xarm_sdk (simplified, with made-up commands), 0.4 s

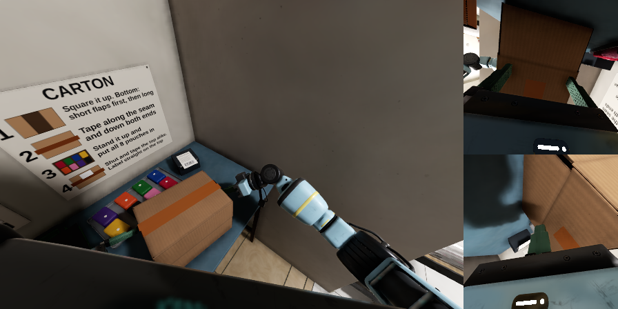R 462 95 119, -6 83 -56, -88 22 43, 0. L 218 326 113, 72 -66 -23, 68 74 0, 110. Base. Head 9 41. Camera 94 12 650, 74 11 -66, 15 -99 0
right.set_servo_cartesian([461.9, 95.4, 118.8, 142.6, 45.5, -132.8])
right.set_gripper_position(0)
left.set_servo_cartesian([217.7, 325.6, 113.4, -179.5, 76.5, 138.0])
left.set_gripper_position(850)
base.move(0.0, 0.0, 0.0)
head.move(8.5, 41.3)

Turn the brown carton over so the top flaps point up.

right.set_servo_cartesian([444.3, 107.6, 118.9, 142.6, 45.5, -132.8])
right.set_gripper_position(1)
left.set_servo_cartesian([236.0, 304.7, 115.5, -179.7, 76.5, 137.7])
head.move(8.7, 41.4)
